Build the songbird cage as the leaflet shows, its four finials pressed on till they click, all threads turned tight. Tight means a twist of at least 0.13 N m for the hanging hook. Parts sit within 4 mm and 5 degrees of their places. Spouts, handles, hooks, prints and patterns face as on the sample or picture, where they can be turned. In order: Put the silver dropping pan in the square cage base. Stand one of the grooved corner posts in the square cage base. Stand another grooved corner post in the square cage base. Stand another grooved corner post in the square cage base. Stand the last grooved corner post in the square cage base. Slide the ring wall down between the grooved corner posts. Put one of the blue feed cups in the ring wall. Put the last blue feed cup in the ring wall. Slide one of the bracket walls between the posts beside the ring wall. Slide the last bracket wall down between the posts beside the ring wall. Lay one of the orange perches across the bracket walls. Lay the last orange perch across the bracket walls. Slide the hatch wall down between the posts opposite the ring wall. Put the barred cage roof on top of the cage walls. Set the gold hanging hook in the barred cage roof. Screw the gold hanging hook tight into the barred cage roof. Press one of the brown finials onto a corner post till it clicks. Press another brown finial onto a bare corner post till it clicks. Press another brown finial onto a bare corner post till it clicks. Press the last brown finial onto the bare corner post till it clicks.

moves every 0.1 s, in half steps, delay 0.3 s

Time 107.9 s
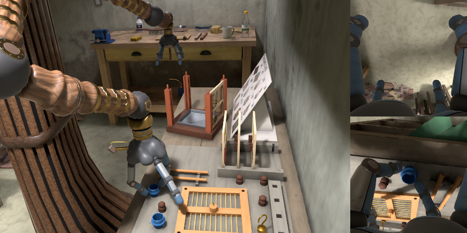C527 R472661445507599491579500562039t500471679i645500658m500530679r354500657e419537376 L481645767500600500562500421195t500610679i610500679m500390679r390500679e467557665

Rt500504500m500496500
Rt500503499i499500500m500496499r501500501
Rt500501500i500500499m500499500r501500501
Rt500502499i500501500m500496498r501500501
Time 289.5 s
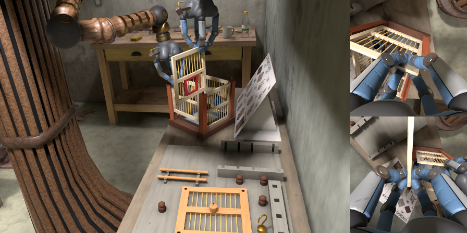C527 R517568525500600500497500600005t500487677i513503677m503512677r490497675e490503426 L493614562518598489405515473000t500506677i508500677m503492677r494491673e408542494

Rt502528480m491461467 Lt498468473i460500465m503531477
Rt502528479i461484466 Lt498468473
Rt502528479r533515473 Lt497467473
R505498505499500504500t502528479 Lt497467473
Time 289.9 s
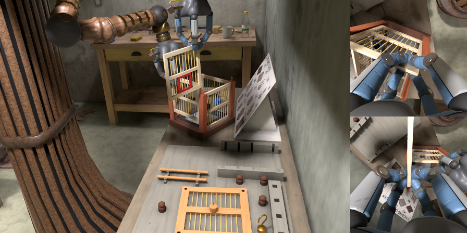C527 R514568528500600500502500600005t500487677i513502677m502512677r489497676e491503428 L493614562518598489405515473000t500506677i508500677m503492677r494491673e408541494

R514498510499500506500t502528479i461483466 Lt497467473
R521500514501500508500t502528479r533516473 Lt497467472m504531477
R523500514501498508500t502528479m490461467 Lt497467472
R513502516501498506500t502528479i461482466 Lt497467472
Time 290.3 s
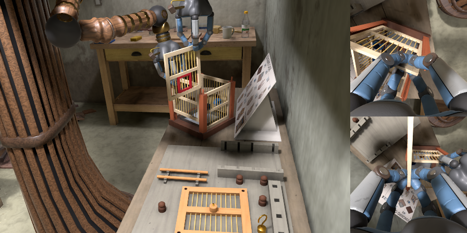C527 R516568529498600500502500600005t500487677i513502677m503512677r489497676e491503429 L493614562518598489405515473000t500506677i508500677m504492677r494491673e408541494

R499504518501500504500t502528479r533517474 Lt498468473i458500461m504530478
R493504516t502528479 Lt497467472i460500464m504531477
Rt502528479i461481466 Lt497468473i458500462m504530478
R496500503t502528478r533518473 Lt497467472i460500464m504531477
